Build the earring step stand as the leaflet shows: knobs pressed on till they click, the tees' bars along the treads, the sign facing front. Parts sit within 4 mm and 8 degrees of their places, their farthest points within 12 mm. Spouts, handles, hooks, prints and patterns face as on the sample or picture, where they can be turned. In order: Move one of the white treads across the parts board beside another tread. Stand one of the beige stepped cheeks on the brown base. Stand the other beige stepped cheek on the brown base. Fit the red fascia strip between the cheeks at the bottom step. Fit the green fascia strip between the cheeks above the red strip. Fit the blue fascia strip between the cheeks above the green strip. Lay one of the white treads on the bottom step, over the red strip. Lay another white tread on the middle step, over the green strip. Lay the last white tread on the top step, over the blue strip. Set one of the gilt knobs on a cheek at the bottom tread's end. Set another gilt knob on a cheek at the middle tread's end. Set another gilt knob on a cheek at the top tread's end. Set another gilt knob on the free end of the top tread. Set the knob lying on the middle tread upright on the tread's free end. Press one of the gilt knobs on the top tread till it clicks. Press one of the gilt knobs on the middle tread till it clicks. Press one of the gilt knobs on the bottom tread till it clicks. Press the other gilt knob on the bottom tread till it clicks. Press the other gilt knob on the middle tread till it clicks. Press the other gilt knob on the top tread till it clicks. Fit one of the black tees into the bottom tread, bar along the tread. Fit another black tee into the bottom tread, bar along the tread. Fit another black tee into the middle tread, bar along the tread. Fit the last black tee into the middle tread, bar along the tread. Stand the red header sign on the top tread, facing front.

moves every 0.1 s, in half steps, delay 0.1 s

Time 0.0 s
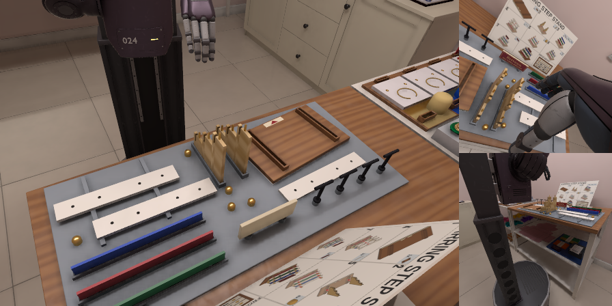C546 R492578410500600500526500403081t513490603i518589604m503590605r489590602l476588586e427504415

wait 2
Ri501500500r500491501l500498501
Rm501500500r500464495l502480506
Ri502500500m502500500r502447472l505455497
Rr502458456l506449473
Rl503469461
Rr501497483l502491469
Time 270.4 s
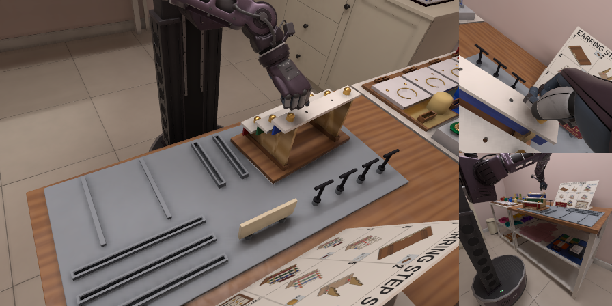C546 R545602392522597506559492419000t529555585i517536553m505534554r492532549l482531546e457546421

R500516502
R500518502
R501516504
R501516504
R501518504
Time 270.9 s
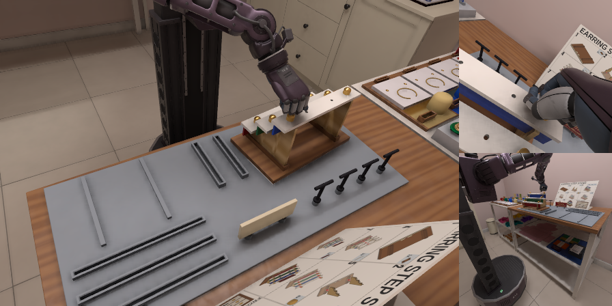C546 R545606392522597505559491420000t529555585i517536553m505534554r492532549l482531546e457548420

R500520502
R500522502
R500530502
R500534502
hold
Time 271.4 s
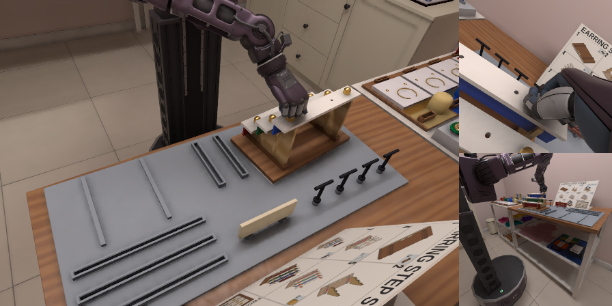C546 R546608392522597504559489420000t529555585i517536553m505534553r492532549l482531546e458550419

hold
R500512502
R499492504m500499501
R496478509r500499501e491480506
R488468519
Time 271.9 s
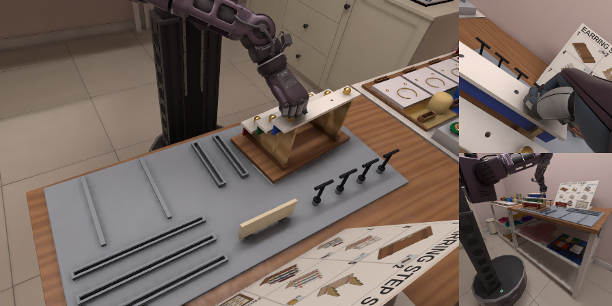C546 R545608392521598504560491420000t529555585i517536553m505534554r492532549l482531546e458549420

R471480542
R461502557
R470532543m500501500r500501499
R487556522
R498558509
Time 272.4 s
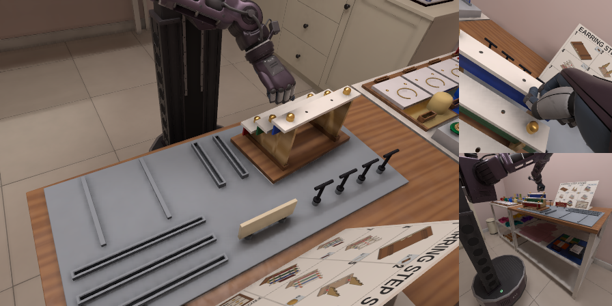C546 R539607401522597505559491420000t529555585i517536553m505533554r492531550l482531546e450547420

R501544504
R500530502e507514496
R500522502
R501520504
R499522504
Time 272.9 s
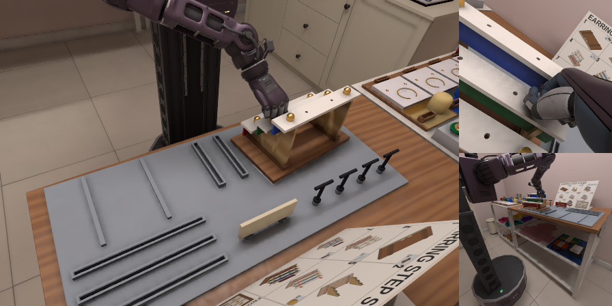C546 R538618402522597505559491420000t529555585i517536553m505534554r492532549l482531546e451553419

R499528502m500499500
R499532502
R499534502r500499501
Rm500499501
hold
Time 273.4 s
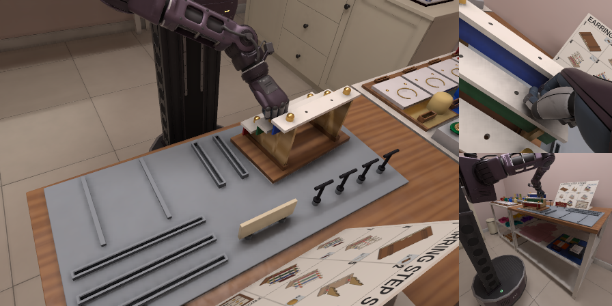C546 R539619402522598503560489421000t529555585i517536553m505534553r492532548l482531546e452555418

hold
R499510504m500499502
R497490505
R494476510
R487468522e481478507
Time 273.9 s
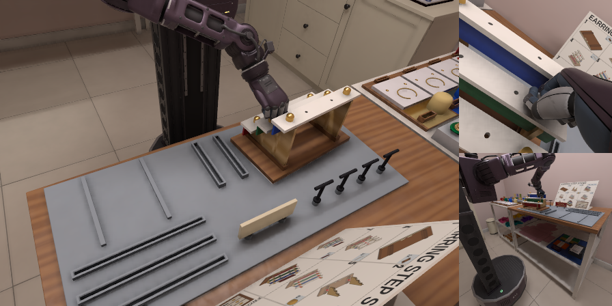C546 R538618402521598505560491420000t529555585i517536553m504533554r492531550l482531546e451554419

R473480542m500500499e471484507
R462502555e464500505
R470534543
R486558524
R498558509
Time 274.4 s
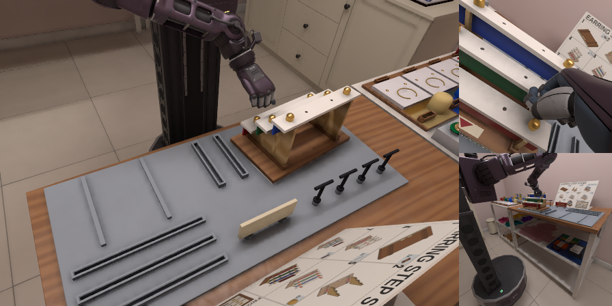C546 R531619411522597505559491420000t529555585i517536553m504533554r492531550l482531546e445553420

R500542502
R500530502
R501524504
R502520501
R500524502m500501500
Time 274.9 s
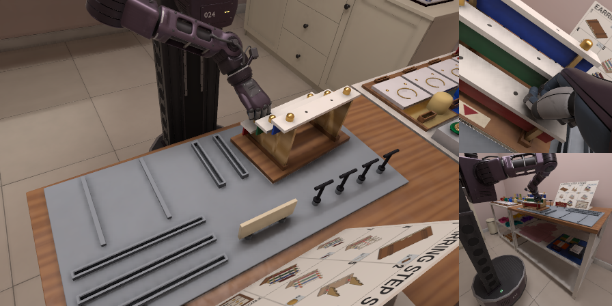C546 R531628412522597505559491420000t529555585i517536553m504533553r492531549l482531546e446561418

R499528502r500501500e508512498
R499532502m500500502
R499532502
hold
hold
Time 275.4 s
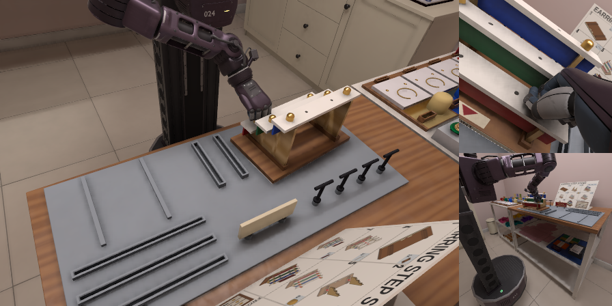C546 R531629412522597503560489421000t529555585i517536553m504534551r492532549l482531546e447561417

R497510503m500500503
R499488504m500500504
R508472508m501499503r500499500
R521462517
R546472536m500500499e547480498
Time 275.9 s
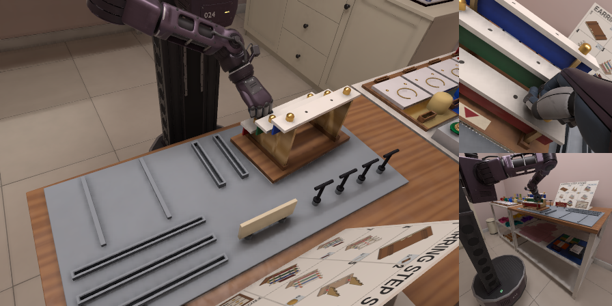C546 R532625412521598505559491420000t529555585i517536553m505534555r492532549l482531546e446559418

R571488554e582486498
R586498563e601496501
R591500568e605504507
R589500568e605504515
R587498567e603502523
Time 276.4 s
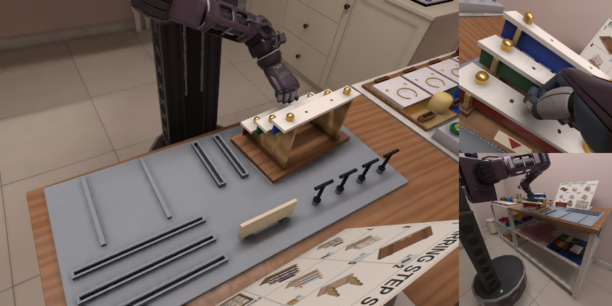C546 R552623427521598505559491420000t529555585i517536553m505534554r492531549l482531546e467557418

R585500565e598506529
R579504558e588514531
R556514542e562516524
R531522525
R511524512
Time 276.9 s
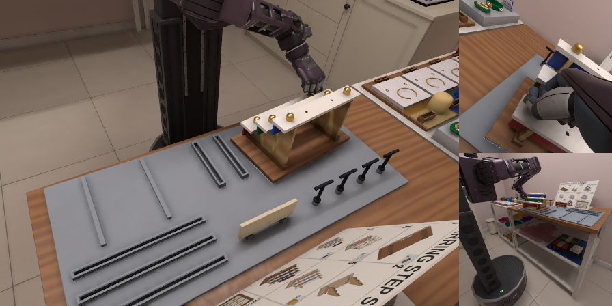C546 R571625441521598505559492420000t529555585i517536553m505534554r492531549l482531546e491559425

R501524504
R498522500
R499524502
R500524502
R499526502
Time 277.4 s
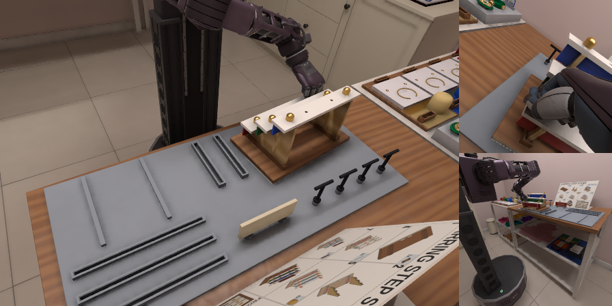C546 R572629441522597504559490420000t529555585i517536553m505534553r492531549l482531546e494563426

R499528502
Rm500499501
hold
Rr499500501
hold
R497530503
R497532503
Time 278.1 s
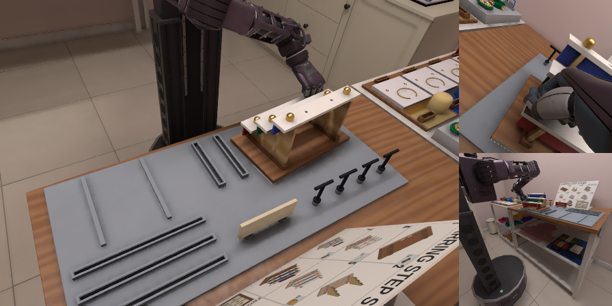C546 R572629441522598503559489420000t529555585i517536553m504534552r491532549l482531546e494564426

Rm501499502
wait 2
R497508503m500499503
R497484503e494482500
R499468502r500500501e492472500
R500452502m500501499r501500500
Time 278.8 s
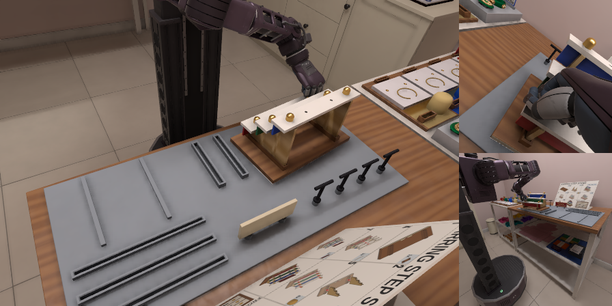C546 R571628441521598505560491420000t529555585i517536553m505533555r491532550l482531546e494562426

R503436497
R511428487r500500499
R527450466m500500499e495470505
R537480449
R533508459
